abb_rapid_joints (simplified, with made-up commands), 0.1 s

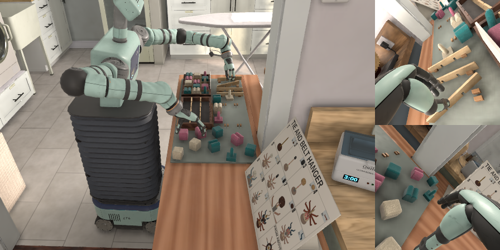R joints 81 123 -81 130 -111 46 -155, 416 -418 144, 0 0 -100, 100 0 0, 81, tips 13 -10 103, 18 89 104, 3 90 105. L joints 64 61 -47 84 117 -71 -14, 589 222 57, 0 -1 -100, -47 88 -1, 15, tips 13 -25 104, 18 -53 106, 3 -53 105. Torso joints 194. Base. Camera 499 -1385 849, -8 82 -57, 100 8 -3
T_ROB_R: MoveAbsJ [80.8,122.9,-80.9,129.9,-111.1,46.0,-154.7], v10, fine, tool0;
T_ROB_R: g_MoveTo 80.6;
T_ROB_R: Set_thumb [12.6,-10.3,103.3];
T_ROB_R: Set_index [17.8,89.0,104.3];
T_ROB_R: Set_middle [3.4,89.6,105.3];
T_ROB_L: MoveAbsJ [64.1,60.6,-47.1,83.6,116.6,-71.2,-14.5], v10, fine, tool0;
T_ROB_L: g_MoveTo 15.1;
T_ROB_L: Set_thumb [12.7,-25.5,104.2];
T_ROB_L: Set_index [18.0,-53.1,105.5];
T_ROB_L: Set_middle [3.0,-53.4,104.7];
Set_torso [194.4];
Set_base [0.0,0.0,0.0];

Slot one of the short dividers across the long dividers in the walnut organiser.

T_ROB_L: MoveAbsJ [63.8,60.3,-47.2,83.4,116.2,-70.9,-14.8], v20, fine, tool0;
T_ROB_L: g_MoveTo 15.9;
T_ROB_L: Set_thumb [12.6,-25.3,104.2];
T_ROB_L: Set_index [17.9,-53.1,105.5];
Set_base [0.0,0.1,0.0];
